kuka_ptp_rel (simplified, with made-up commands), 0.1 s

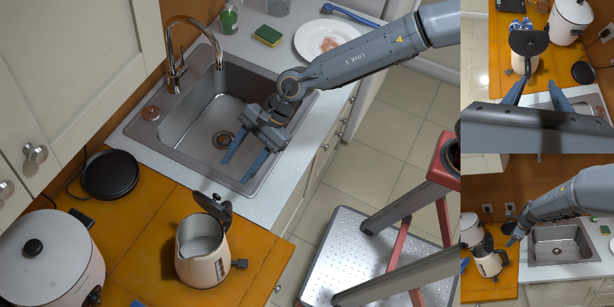R joints -25 14 113 -136 -30 -82, 552 351 1170, 29 51 -81, 93 -34 12, 60. Torso joints 732. Camera 279 930 2189, 25 -50 -83, -89 -46 1

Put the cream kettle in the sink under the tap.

PTP_REL {A1 0.00, A2 2.53, A3 -2.41, A4 -1.75, A5 -3.46, A6 -0.55}
